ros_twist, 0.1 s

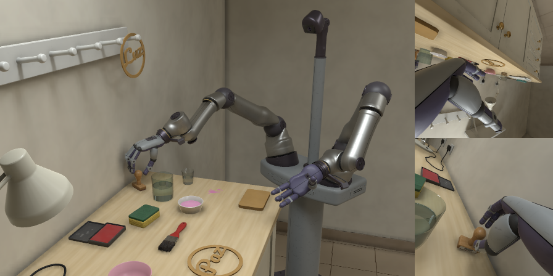R 818 -164 75, 37 -5 -93, 92 -12 37, 40, tips 16 23 137, 25 80 138, 6 80 138, -14 80 134. L 605 440 148, 85 43 30, -51 55 66, 106, tips 17 13 136, 28 -115 137, 5 -116 138, -18 -116 134. Camera 1548 1228 732, -57 -75 -32, -79 61 -1

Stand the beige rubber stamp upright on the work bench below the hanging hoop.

right_twist: {linear: {x: -0.106, y: 0.026, z: 0.176}, angular: {x: 0.00, y: 0.00, z: 0.00}}
right_gripper: {position: 0.042}
right_thumb: {thumb_x: 0.000, thumb_y: 0.000, thumb_z: 0.000}
right_index: {index_x: 0.000, index_y: 0.000, index_z: 0.000}
right_middle: {middle_x: 0.000, middle_y: 0.000, middle_z: 0.000}
right_ring: {ring_x: 0.000, ring_y: 0.000, ring_z: 0.000}
left_twist: {linear: {x: 0.000, y: 0.000, z: 0.000}, angular: {x: 0.00, y: 0.00, z: 0.00}}
left_gripper: {position: 0.106}
left_thumb: {thumb_x: 0.000, thumb_y: 0.000, thumb_z: 0.000}
left_index: {index_x: 0.000, index_y: 0.000, index_z: 0.000}
left_middle: {middle_x: 0.000, middle_y: 0.000, middle_z: 0.000}
left_ring: {ring_x: 0.000, ring_y: 0.000, ring_z: 0.000}
